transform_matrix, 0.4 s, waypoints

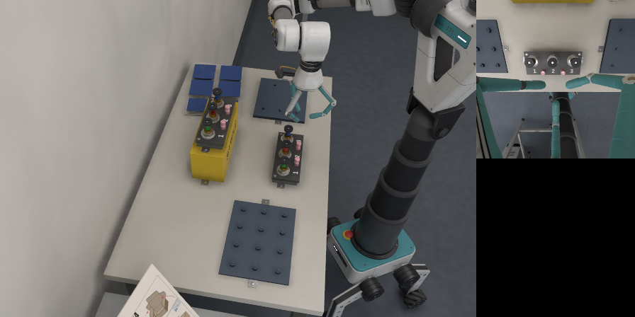R 350 -150 175, 0 1 -100, -87 -49 0, 42, tips 0 -27 167, 24 14 167, -23 14 168. Base. Camera 886 683 1063, -25 -63 -74, -94 35 2
matrix: 0.494 -0.869 -0.003 0.350 -0.869 -0.495 0.006 -0.150 -0.007 0.000 -1.000 0.175; gripper: 0.042; thumb: 0.000 -0.027 0.167; index: 0.024 0.014 0.167; middle: -0.023 0.014 0.168
base: 0.000 0.000 0.000

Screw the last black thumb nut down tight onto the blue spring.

done
